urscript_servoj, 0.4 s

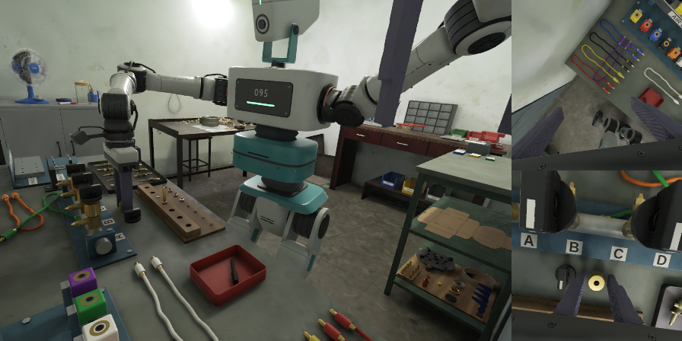R joints 97 36 -106 94 -86 78 -111, 489 -176 856, 0 0 -100, -22 -98 0, 40. L joints 145 49 -131 60 117 -110 40, 464 464 1175, 0 0 -100, 59 -81 0, 128. Torso joints 327. Base. Camera 811 461 1195, -78 -54 -32, -59 81 8
servoj([1.6869, 0.6336, -1.8467, 1.6408, -1.4928, 1.3597, -1.9369]) # right
rq_move(175) # right
servoj([2.5342, 0.8486, -2.2871, 1.0541, 2.0403, -1.9224, 0.6958]) # left
rq_move(0) # left
set_torso([0.327])
set_base([0.000, 0.000, 0.0000])

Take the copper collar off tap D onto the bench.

servoj([1.7363, 0.6412, -1.8356, 1.6477, -1.4529, 1.3981, -1.9449]) # right
